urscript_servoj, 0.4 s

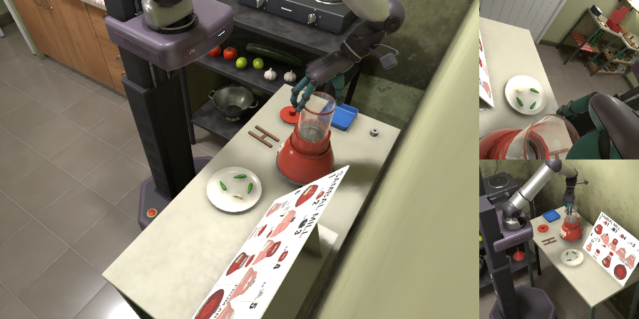R joints 2 52 29 84 144 -89 -9, 494 62 255, -1 -1 -100, -67 -75 1, 95, tips 16 -10 124, 23 99 127, 6 102 126, -10 42 57, -22 41 52. Torso joints 847. Base. Camera 738 -569 803, -40 51 -77, 79 62 0
servoj([0.0270, 0.9087, 0.5129, 1.4588, 2.5057, -1.5544, -0.1590])
rq_move(2)
set_thumb([0.016, -0.010, 0.124])
set_index([0.023, 0.099, 0.127])
set_middle([0.006, 0.102, 0.126])
set_ring([-0.010, 0.042, 0.057])
set_little([-0.022, 0.041, 0.052])
set_torso([0.847])
set_base([0.000, 0.000, 0.0000])

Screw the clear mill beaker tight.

servoj([0.0287, 0.9003, 0.5155, 1.4592, 2.5081, -1.5607, -0.1609])
rq_move(0)
set_thumb([0.015, -0.012, 0.123])
set_index([0.023, 0.106, 0.124])
set_middle([0.006, 0.107, 0.125])
set_ring([-0.010, 0.040, 0.065])
set_little([-0.022, 0.040, 0.057])
